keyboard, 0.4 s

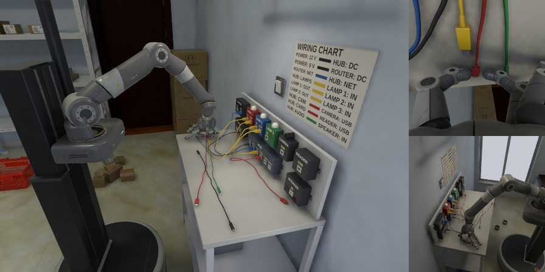R 9 665 1313, -3 93 38, -100 -3 1, 22, tips 0 -23 158, 30 126 156, 0 22 160, -30 123 159. Camera 671, 0 45 89, 100 1 0

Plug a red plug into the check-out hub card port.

> s5 i6 j1 index 0 -2 2
